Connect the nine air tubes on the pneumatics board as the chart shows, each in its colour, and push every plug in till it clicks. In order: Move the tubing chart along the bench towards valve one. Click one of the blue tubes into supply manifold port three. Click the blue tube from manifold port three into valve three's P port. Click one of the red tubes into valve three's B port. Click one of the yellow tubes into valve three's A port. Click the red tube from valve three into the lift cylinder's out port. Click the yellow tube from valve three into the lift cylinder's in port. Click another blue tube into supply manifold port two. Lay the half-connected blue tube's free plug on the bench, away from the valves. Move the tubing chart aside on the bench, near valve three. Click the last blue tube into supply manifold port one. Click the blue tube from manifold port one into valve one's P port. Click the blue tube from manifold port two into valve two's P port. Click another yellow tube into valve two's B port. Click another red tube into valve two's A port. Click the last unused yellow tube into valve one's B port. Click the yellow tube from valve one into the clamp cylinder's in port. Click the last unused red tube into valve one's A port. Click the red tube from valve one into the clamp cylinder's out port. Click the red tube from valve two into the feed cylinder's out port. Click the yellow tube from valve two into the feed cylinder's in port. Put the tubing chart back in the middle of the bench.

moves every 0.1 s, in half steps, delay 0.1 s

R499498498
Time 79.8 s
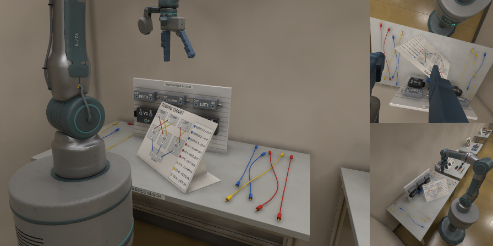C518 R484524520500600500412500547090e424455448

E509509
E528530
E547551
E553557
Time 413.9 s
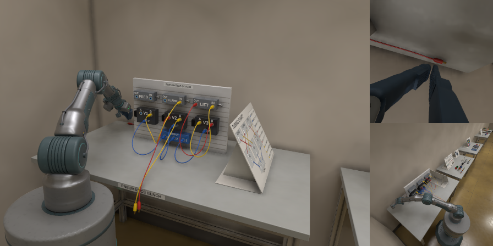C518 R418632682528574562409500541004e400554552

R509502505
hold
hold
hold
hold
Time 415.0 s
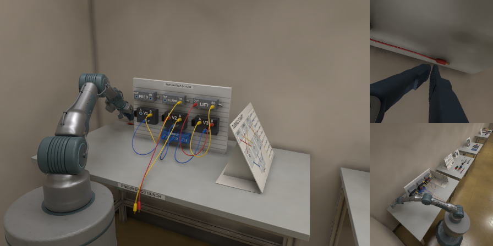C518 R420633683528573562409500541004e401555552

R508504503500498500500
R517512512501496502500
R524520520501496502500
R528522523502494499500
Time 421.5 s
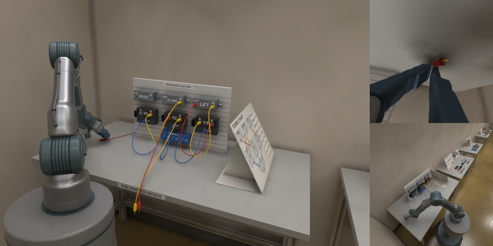C518 R395642619540573555419500559004e384521526

hold
hold
hold
hold
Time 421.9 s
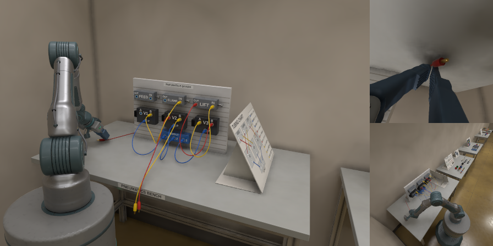C518 R395642619540573555419500559004e384521526

hold
R499498498
hold
hold
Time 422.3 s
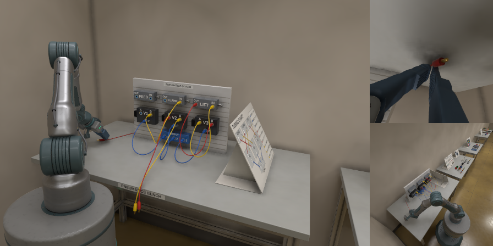C518 R395642620540573555419500559004e384522526

hold
R504490502
R505480506
R505460506
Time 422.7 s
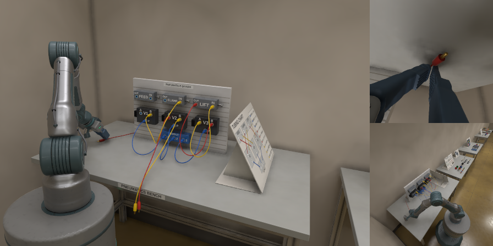C518 R395641620540573555419500559004e384521526

R501442502
R501420502500500500500
R501402504494500499500
R495390511487502499500
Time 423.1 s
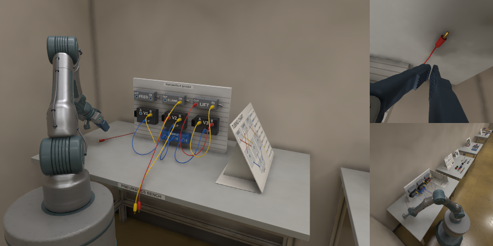C518 R395628621540574555419500558004e386516520

R486388515481498501500
R477408516478484503500
R472434516479470504504
R473462514482458508500
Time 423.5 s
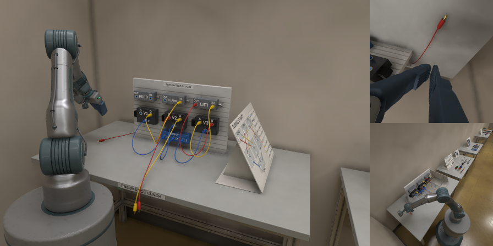C518 R391607625535581546415507552004e388511513

R475478508483452511500
R479488506487448510500
R478496504486446508503
R480502504485446507500
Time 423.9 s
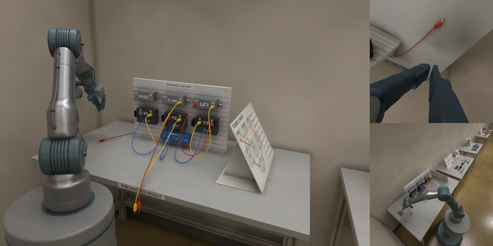C518 R385603627510589544401505512007e393510512

R482506502485446508503
R484508500486444508500
R486510497487444507500
R489514494487446504500
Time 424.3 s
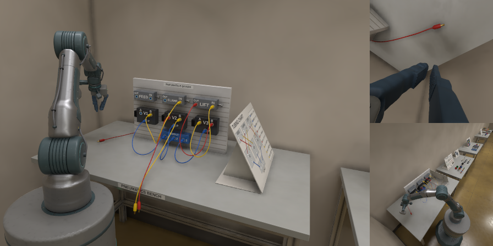C518 R382605628489594533405499470010e396513517

R492516493486446504500
R494518493486444503500
R495518493486444501503
R497518491486444500500
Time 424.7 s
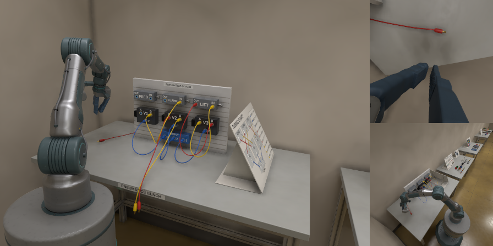C518 R380609627477596516425493434010e398520526

R500520490486444498505
R503522489484444498500
R503522488485444497500
R506522487488444496500
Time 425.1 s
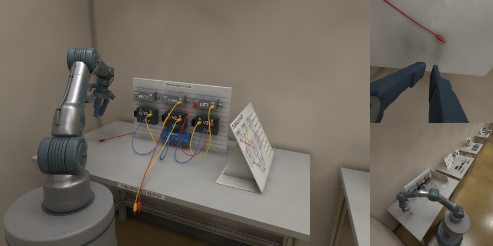C518 R380614625476597494459485410015e398530536

R509522487488444495500
R512524487488444492500
R513524486489444490503
R516524485490444489500
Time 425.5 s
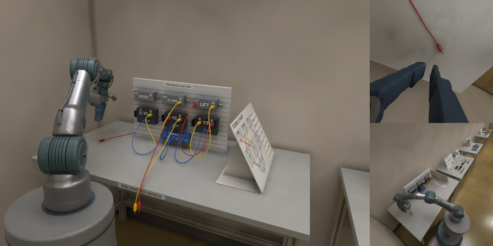C518 R382620623488597478499477403015e396540544

R519526485492444488505
R521530485493444488500
R523530486494446487500
R525528484497452489500
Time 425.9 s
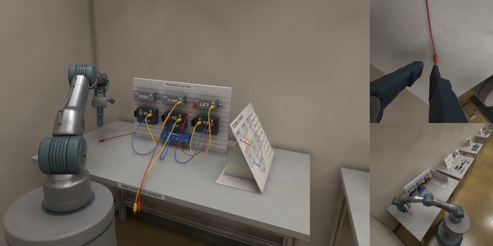C518 R387627620507595471537470412020e392545547

R525526486500460489500
R521528486499474493500
R513528487500488496500
R507518493501496498500
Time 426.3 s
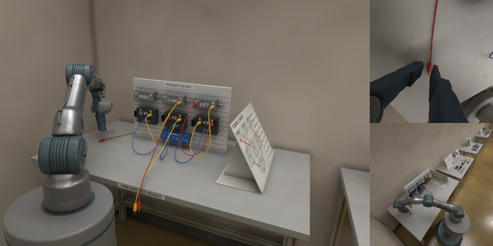C518 R391634618518594473553467422020e390544546

hold
R499498497
hold
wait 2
R503506492500496500500
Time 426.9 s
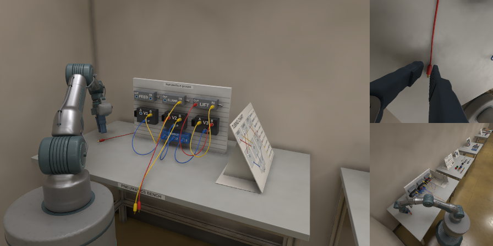C518 R391635618519594473553467422020e390544546

R505518486500492500500
R505528482500488500500
R507530480502486501500
R506528482502488501500
